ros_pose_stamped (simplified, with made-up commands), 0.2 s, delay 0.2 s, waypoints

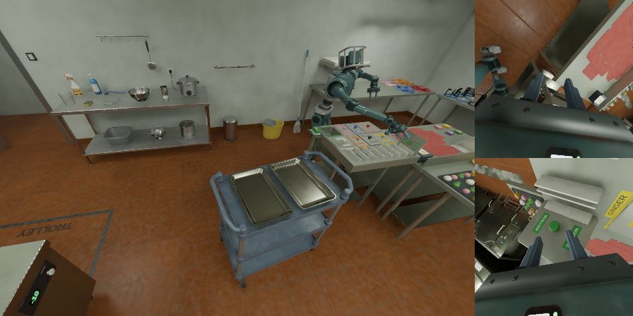R 722 -364 1043, 79 19 -58, -59 49 -64, 46. L 366 296 1074, 36 -7 -93, 91 -18 37, 42. Base. Camera 425 -2271 1882, -46 61 -64, 78 62 3
right_pose: {position: {x: 0.7215, y: -0.3645, z: 1.0428}, orientation: {x: -0.481, y: 0.748, z: -0.149, w: 0.432}}
right_gripper: {position: 0.0465}
left_pose: {position: {x: 0.3663, y: 0.2965, z: 1.0738}, orientation: {x: 0.758, y: 0.625, z: 0.119, w: 0.147}}
left_gripper: {position: 0.0421}
base: {forward: 0.0000, left: 0.0000, turn_left: 0.000}

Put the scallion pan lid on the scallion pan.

right_pose: {position: {x: 0.7686, y: -0.3564, z: 1.0050}, orientation: {x: -0.483, y: 0.748, z: -0.149, w: 0.430}}
right_gripper: {position: 0.0435}
left_pose: {position: {x: 0.3669, y: 0.2965, z: 1.0734}, orientation: {x: 0.758, y: 0.623, z: 0.123, w: 0.146}}
base: {forward: -0.0003, left: -0.0002, turn_left: 0.000}
